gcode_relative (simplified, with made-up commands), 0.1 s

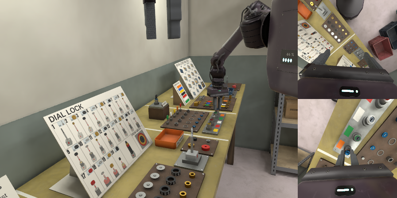R -62 -639 47, 0 0 -100, 99 -11 0, 17. L 512 -6 476, 0 0 -100, 0 100 0, 110. Base. Camera 674 413 471, -28 -92 -27, -95 31 -6

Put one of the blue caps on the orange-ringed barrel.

T1 G91 G1 X0.0 Y0.0 Z0.0 A0.0 B0.0 C0.0 S31.7
T2 G91 G1 X0.1 Y0.3 Z0.0
